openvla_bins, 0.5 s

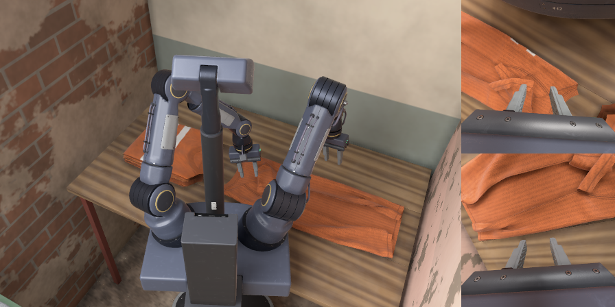R 395 22 1643, 17 77 61, -79 -26 56, 44. L 70 75 1613, 18 77 61, -98 9 18, 43. Base. Camera 1340, 0 -70 -71

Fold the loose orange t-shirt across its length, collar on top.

85 110 144 113 87 79 101 115 128 128 115 88 80 100 128 128 128
